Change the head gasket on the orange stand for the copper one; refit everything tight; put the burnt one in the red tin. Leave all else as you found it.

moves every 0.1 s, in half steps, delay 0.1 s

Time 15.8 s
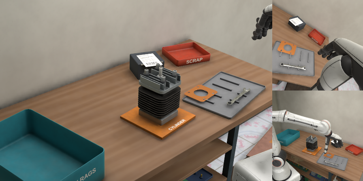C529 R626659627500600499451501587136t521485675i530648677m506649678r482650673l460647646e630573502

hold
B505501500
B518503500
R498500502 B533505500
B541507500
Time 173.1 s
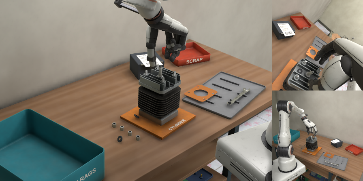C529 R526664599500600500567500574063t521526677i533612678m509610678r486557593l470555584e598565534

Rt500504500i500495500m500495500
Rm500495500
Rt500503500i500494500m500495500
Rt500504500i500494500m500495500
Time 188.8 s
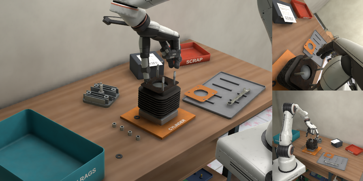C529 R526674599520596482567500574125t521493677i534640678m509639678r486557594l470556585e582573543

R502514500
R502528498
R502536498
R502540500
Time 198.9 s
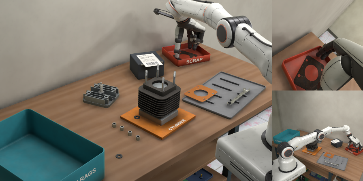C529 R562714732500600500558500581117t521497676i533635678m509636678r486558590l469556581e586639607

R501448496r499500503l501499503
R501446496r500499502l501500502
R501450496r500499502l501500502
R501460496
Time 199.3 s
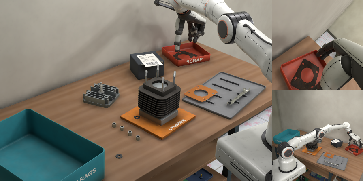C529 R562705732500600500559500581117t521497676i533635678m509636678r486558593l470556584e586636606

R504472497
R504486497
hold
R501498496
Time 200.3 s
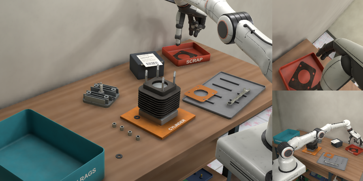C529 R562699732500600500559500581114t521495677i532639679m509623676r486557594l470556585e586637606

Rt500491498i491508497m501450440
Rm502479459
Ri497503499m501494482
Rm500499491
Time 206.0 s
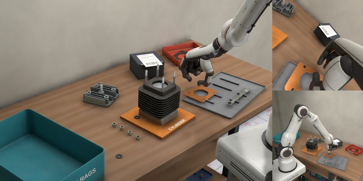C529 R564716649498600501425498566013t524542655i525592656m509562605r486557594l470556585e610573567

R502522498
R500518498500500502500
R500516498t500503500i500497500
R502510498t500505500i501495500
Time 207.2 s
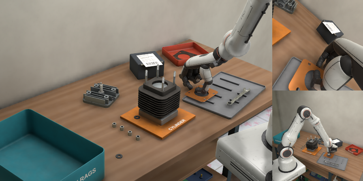C529 R564723649496600503425495566002t525549655i525584657m509562605r486557594l470556585e609576572

Rt500501498i501495498m500500497r500500497l500500498
Rm500499495r500500496l501500496
Rt500502499r500500496
Rm500500495r500500496l501501496
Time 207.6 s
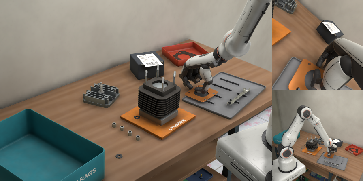C529 R564723649496600503425495566000t525550653i526582656m509562603r486557592l470556583e609576572

R500496500i500497499m500500496r500500496l500501496
R500494500m500500496r500501496
R500486500m500501497r500501497l500501497
R500478498498500498500t501503500r500502498
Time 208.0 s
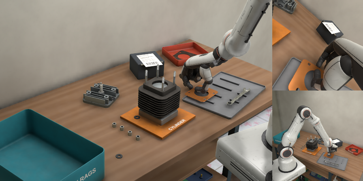C529 R564722649496600503425495566000t524550654i526582656m509561597r486557586l470557578e609575571

R500470498495500493500
R498464500492500489500
R498468502492500491500
R500478502495500493500t500504498i500498500m500500499r499501499
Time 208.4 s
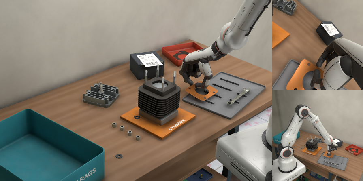C529 R563717649500600500425501566000t525550655i526581655m509562595r486559585l469558576e609573568

R500488500
R500494498498500498500
R502498498
hold
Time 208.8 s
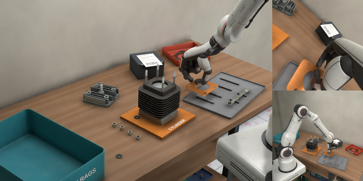C529 R563714649504600497425505566000t525550655i526581656m509562594r486559584l469558576e609572566

hold
hold
R497490496
R494480491
R487462484
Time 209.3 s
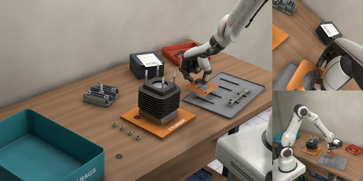C529 R563714649504600496425505566000t525550655i526580656m509562594r486559584l469558576e609572566

R480448479
R473430472498500498500
R470418467
R466408465497500496500
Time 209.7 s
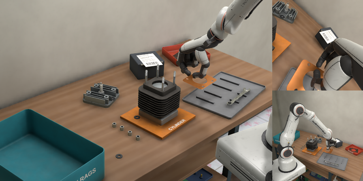C529 R558701644504600496425506566000t525550655i526580656m509562594r486559584l469558576e610567553

R463406464
R463408462
R461412460496500499500
R456426455495500497500
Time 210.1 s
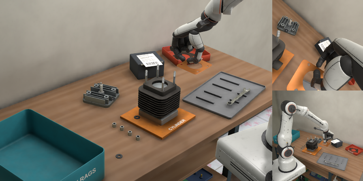C529 R551682636506600496426507566000t525550655i526580656m509562594r486559584l469558576e614563539

R449438450495500497500
R439458441
R434474436496500499500
R430490431
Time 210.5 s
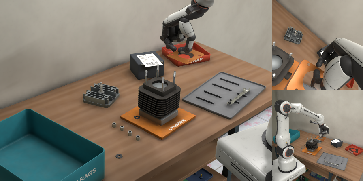C529 R541671627508600494426510567000t524550655i526580656m509562594r486559584l469558576e615562533

R430496431498500498500
R434504436
R446506446498500500500
R463510462496500501500
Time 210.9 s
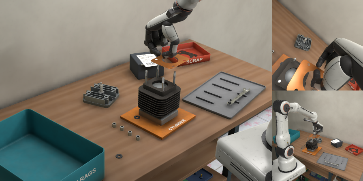C529 R526670612510599494426512567000t524550655i526580656m509562594r486559584l469558576e615562531

R475510474
R488508488
R497504496
hold
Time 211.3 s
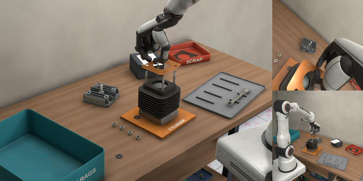C529 R519672606510599492426513567000t524550655i526580656m509562594r486559584l469558576e613562532

R504500499
hold
hold
hold
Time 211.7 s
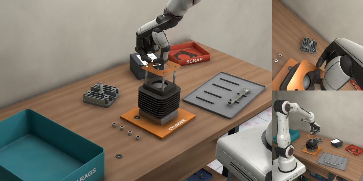C529 R519673606510599492426513567000t524550655i526580656m509562594r486559584l469558576e613562532

hold
hold
R502496502
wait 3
R502500500
R502504500
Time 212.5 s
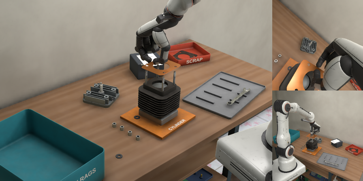C529 R519673606510599492426513567000t524550655i526580656m509562594r486559584l469558576e613562532

R504506497
R504506497500502502500
R504508497502502502500
R504510497
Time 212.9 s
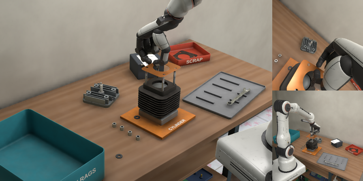C529 R520674606509599492427512567000t524550655i526580656m509562594r486559584l469558576e613562532

R502510498
R502512500
R502512500
R502510500
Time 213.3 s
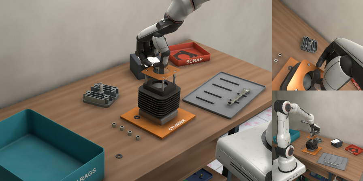C529 R520678606509599493427512567000t524550655i526581656m509562594r486559584l469558576e612563533

R502508500
R504506499
hold
hold
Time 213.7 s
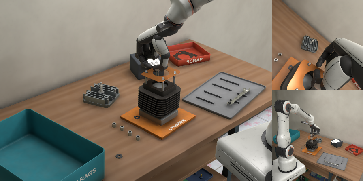C529 R520679606509599493427512567000t524551655i526581656m509562594r486559584l469558576e611563533

hold
R502502500
R502506500
R502514500
R502520500
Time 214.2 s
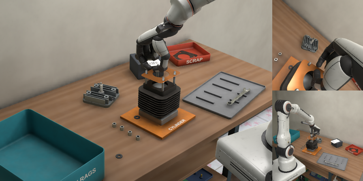C529 R520681606509599493427512567000t524551655i526581656m509562594r486559584l469558576e611563534

R502522500
R504522497500500502500
R504518497503500504500
R504512497505500505500
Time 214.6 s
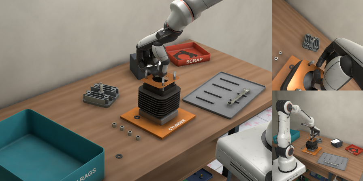C529 R520686606508599493427511567000t524551655i526581656m509562594r486559584l469558576e609563535

R504508497505500505500
R504502499505500503500
R504500499502500502500
hold
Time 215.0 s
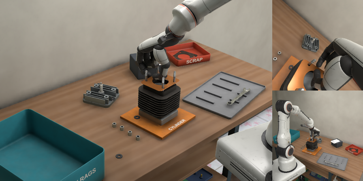C529 R520687606506600496427506568000t524551655i526581656m509562594r486559584l469558576e609563535

hold
Ri500498500
Rt500501499i500499500
Rt500499500i500501500
Rt500498500
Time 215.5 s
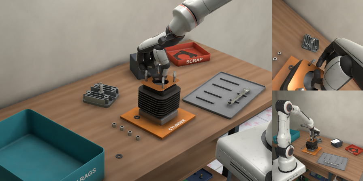C529 R520687606505600496427506568000t524551655i526581657m509562594r486559584l469558576e609563535

Rt500497500i500503500
R502498500t500497500
Rt500494500i499507500m500500502r500499501l500500501
Rt500494500i499506500m500499506r500498504l500499502
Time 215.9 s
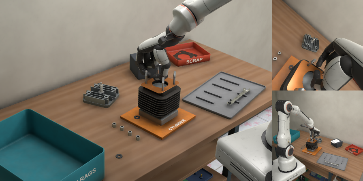C529 R520687606505600496427506568003t524548655i526584656m509562594r486559584l469558576e609563535

Ri499505500m500499508r500497505
Rt500498500m500500508r500498505l500500502
Rr500500503l501500502
Rm499501504r500500504l501500502
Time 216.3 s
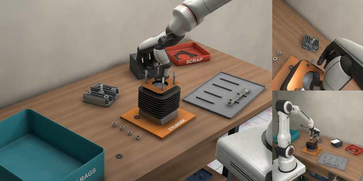C529 R520687606505600496427506568012t524543655i525590657m509561603r486556589l469557579e610563534

Rr500500504l501500502
R502496500m500500501r500500505l500500502
R502490500r500501505l500500502
R502478500l500500502
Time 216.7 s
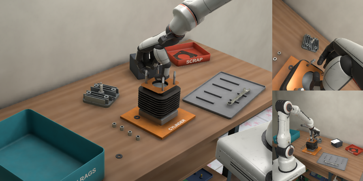C529 R520687606505600496427506568012t524543655i525591657m509562605r486556594l469557581e610563534

R502462500r500501501
R502448498r500500499l501499501
R502444500r500500498l501499501
R502442500
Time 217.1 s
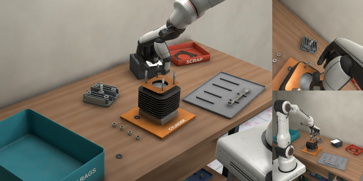C529 R520680606505600496427506568012t524543655i525591657m509562605r486557596l469557583e613562532

R502446500l500499501
R500454500
R502472500
R502486500
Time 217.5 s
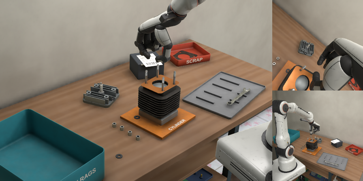C529 R520669606505600497427506568012t524543655i525591657m509562605r486557594l469555584e617562528

hold
hold
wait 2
Rt506503501i500504502m500500502
Rt535519502i497528511m499503524r500499507l501500502
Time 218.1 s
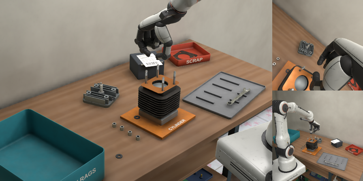C529 R520667606505600496427506568012t525543655i525591657m509562606r486557594l469555584e617562528

Rt560544491i503575506m496538563r498510545l500499519
Rt561567472i511597485m495612563r492567576l489531557
Rt532577455i510574476m498641522r490631549l474590554
Rt495566456i511539475m501617475r492631503l473612518
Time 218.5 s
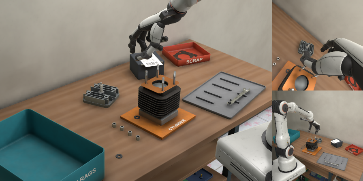C529 R520667606505600496427507568046t597608632i532688651m504663678r478620672l461585643e617562528

Rt484538473i506515486m502554467r497578474l481582485
Rt492513489i505505495m501513488l496525487
Rt498494509i503492509m501468522r501490507l499504497
Rt491483520i503476522m501386526r505424525l503473515
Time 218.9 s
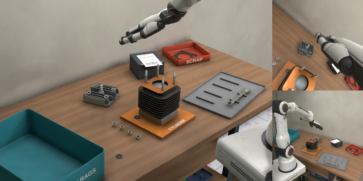C529 R520667606505600496427506568041t584645606i538702639m506714648r475697647l442663631e617562528

Rt477475525i503467525m501348471r509366488l517413506
Rt466473518i502467521m501384418r509376432l526392462
Rt475482512i501478512r506433419l521422437
Rt485491504r502487451l511475445
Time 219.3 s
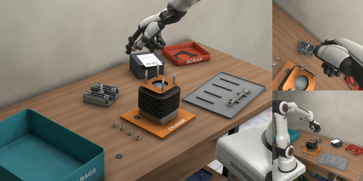C529 R520667606506600496427507568000t555617633i541665668m507556611r485554617l462559619e617562528

Rt497496502i499494503m500501491r500500487l504499479
Rt499498499r500501492l501501492
R502500498500502502500r500502493l500501494
R499500492500504502500t500499498r500502495l500500497
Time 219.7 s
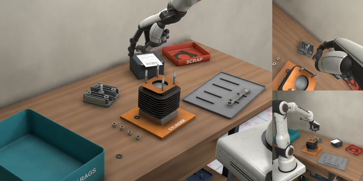C529 R520667606505600496427506568000t547611635i541656672m507557591r486552587l469552581e617562528

R494502479500510500500t499500499l500501498
R490506467500516500500
R484512456500522500500
R481514446500528500500
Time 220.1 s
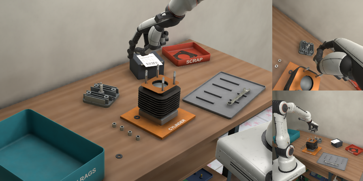C529 R518668600504600496433506574000t546611634i540656673m507557591r486553584l469553578e618562527

R476516441500532500500
R473516438500534502500
R469518438500536502500
R469518438500536500500
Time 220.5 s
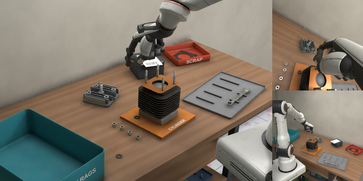C529 R511672586502600496457504590000t546611634i540656673m507557591r486553584l469554577e616562527

R467518439500536500500
R465518439500536500500
R466520445498536500500
R467522451498536500500
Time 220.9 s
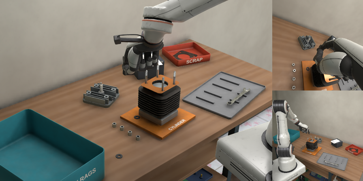C529 R504676573501600497483503599000t546611634i540656673m507557591r486553584l469554577e604563528

R471524460498536500500
R475526470498536500500
R478530477498536500500
R482532487500536500500
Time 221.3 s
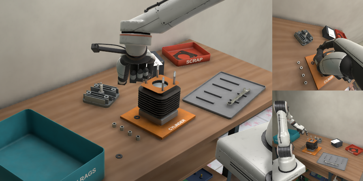C529 R497682566500600497511503599000t546611634i540656673m507557591r486553584l469554577e590567528

R485534494500536500500
R486534498500536498500
R486534500500536500500
R484534503500536500500
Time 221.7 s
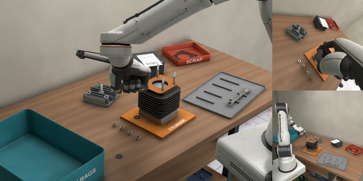C529 R494690565499600499538502593000t546611634i540656673m507557591r486553584l469554577e576574528

R487534506500536500500
R487534508500536500500
R487534508500536500500
R488534510500536500500
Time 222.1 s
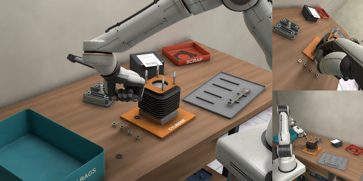C529 R491696567499600499559501580000t546611634i540656673m507557591r486553584l469554577e567580530

R488532512500534500500
R490532514500534500500
R492530513500532500500
R496524513500526500500
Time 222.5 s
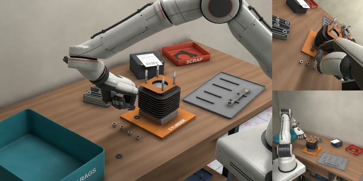C529 R488704569500600500579500562000t546611634i540656673m507557591r486553584l469554577e556589533

R498518511500520500500
R499510506500514502500
R501506504500508502500
R502500502
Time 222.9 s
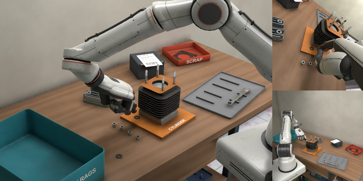C529 R487708571500600501587500550000t546611634i540656673m507557591r486553584l469554577e551596536

hold
hold
R503504506
R506510513
R510520525498500500500
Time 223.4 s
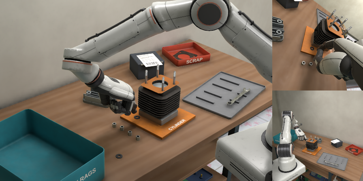C529 R487709573500600500587500550000t546611634i540656673m507557591r486553584l469554577e551596537

R512526533
R511528531
R510524521
R506518511
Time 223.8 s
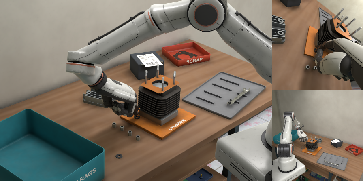C529 R489715578500600499587500550000t546611634i540656673m507557591r486553584l469554577e550598539

R503512504
R498506500
R494502501
R488500502500500500500
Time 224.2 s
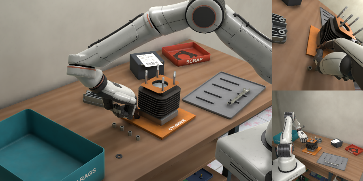C529 R488717580500600500587500550000t546611634i540656672m507557591r486553584l469554577e549600540

R483500505
R479500508i501499500
R477500508
R477498508
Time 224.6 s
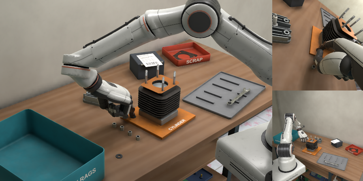C529 R484717581501600500587500549000t546611634i541656672m507557591r486553584l469554577e546604541

R479498508
R485500505
R490500504
R496498501
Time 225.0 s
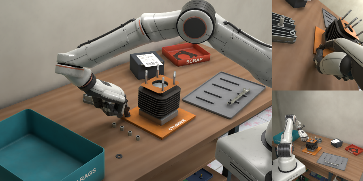C529 R480717582501600500587500549000t546611634i541657672m507557591r486553584l469554577e544607542

hold
Ri500498501
hold
R502498500
R502494500i499498501
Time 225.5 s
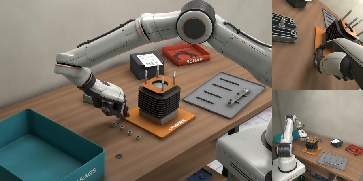C529 R479717582500600500587500549000t546611634i541656672m507557591r486553584l469554577e544608542

R502488500
R502480502500498500500
R501472506500494500500i500501500
R500472514498490502500
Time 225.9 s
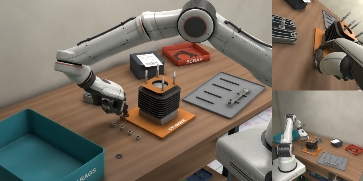C529 R479714583500600500586500551000t546611634i541655673m507557591r486553584l469554577e545606542

R502474522498484502500i500501499
R501482530498478502500
R500486536499474504500
R502490538499472504500
